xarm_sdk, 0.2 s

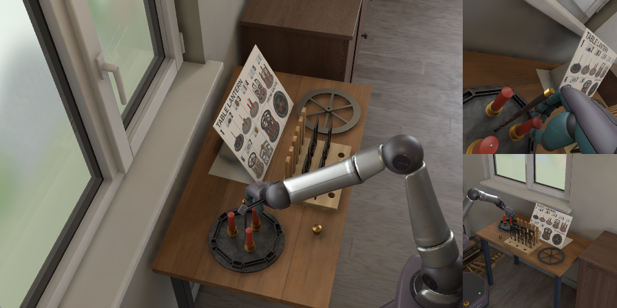R 611 -142 123, 2 -2 -100, 68 -73 2, 14, tips 15 30 125, 25 59 126, 6 58 125, -10 43 56, -22 42 51. Base. Camera 315 852 1631, 22 -60 -77, -96 -28 -5
arm.set_servo_cartesian([610.9, -142.0, 122.6, 178.6, -0.2, 43.1])
arm.set_gripper_position(121)
arm.move_thumb(15.0, 30.0, 125.0)
arm.move_index(24.9, 59.1, 126.3)
arm.move_middle(6.4, 58.2, 125.5)
arm.move_ring(-10.0, 43.0, 55.7)
arm.move_little(-21.8, 41.6, 50.8)
base.move(0.0, 0.0, 0.0)

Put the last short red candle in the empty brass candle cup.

arm.set_servo_cartesian([610.3, -142.1, 119.3, 178.7, 0.0, 43.1])
arm.set_gripper_position(138)
arm.move_thumb(15.0, 28.0, 125.0)
arm.move_index(24.9, 61.1, 126.3)
arm.move_middle(6.3, 60.2, 125.5)
arm.move_ring(-10.1, 43.3, 55.5)
arm.move_little(-21.4, 41.6, 50.7)
base.move(-0.1, 0.1, 0.0)
